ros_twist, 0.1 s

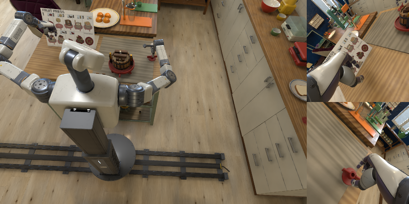R 724 -330 921, 0 0 -100, 99 17 0, 26, tips 15 19 125, 15 75 126, 6 43 74, -10 40 66, -21 39 59. L 620 400 1122, 0 0 -100, -87 50 0, 16, tips 15 -25 124, 15 -69 126, 6 -44 74, -10 -40 66, -21 -39 59. Base. Camera -428 -269 2023, 51 -6 -86, 2 -100 8

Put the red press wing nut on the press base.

right_twist: {linear: {x: 0.000, y: -0.002, z: -0.043}, angular: {x: 0.00, y: 0.00, z: 0.00}}
right_gripper: {position: 0.025}
right_thumb: {thumb_x: 0.000, thumb_y: 0.000, thumb_z: 0.000}
right_index: {index_x: 0.000, index_y: 0.000, index_z: 0.000}
right_middle: {middle_x: 0.000, middle_y: 0.000, middle_z: 0.000}
right_ring: {ring_x: 0.000, ring_y: 0.000, ring_z: 0.000}
right_little: {little_x: 0.000, little_y: 0.000, little_z: 0.000}
left_twist: {linear: {x: 0.000, y: 0.000, z: 0.000}, angular: {x: 0.00, y: 0.00, z: 0.00}}
left_gripper: {position: 0.016}
left_thumb: {thumb_x: 0.000, thumb_y: 0.000, thumb_z: 0.000}
left_index: {index_x: 0.000, index_y: 0.000, index_z: 0.000}
left_middle: {middle_x: 0.000, middle_y: 0.000, middle_z: 0.000}
left_ring: {ring_x: 0.000, ring_y: 0.000, ring_z: 0.000}
left_little: {little_x: 0.000, little_y: 0.000, little_z: 0.000}
cmd_vel: {linear: {x: 0.000, y: 0.000}, angular: {z: 0.00}}
